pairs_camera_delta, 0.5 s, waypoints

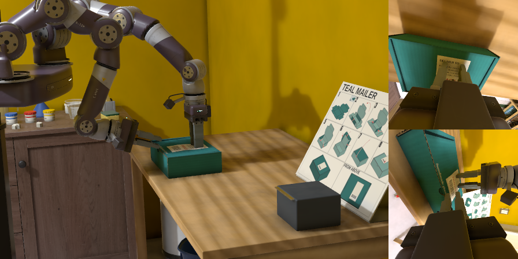R -116 38 1974, 92 24 31, 29 -95 -12, 12. L 8 40 2007, 5 98 21, 27 19 -94, 30. Base. Camera 1322, -4 -98 -21

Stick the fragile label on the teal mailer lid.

R: position x=-13 y=+49 z=+6 rotation rx=-3.4 ry=-2.2 rz=+11.2 | L: position x=+0 y=+5 z=+2 rotation rx=-0.1 ry=-0.1 rz=+0.3 grip=-1 | base forward=+0 left=+0 turn_left=+0.0
